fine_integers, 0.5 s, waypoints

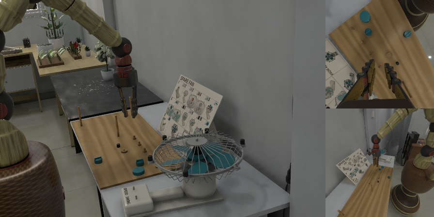R 529 176 928, 0 -1 -100, -87 49 -1, 25. Base. Camera 207 -1337 1476, 28 90 -33, 94 -32 -8
52892,17611,92751,15907,-27082,158,2533,0,0,0

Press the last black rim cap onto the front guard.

46935,27142,82320,14309,-27907,-49,2814,3,-13,0
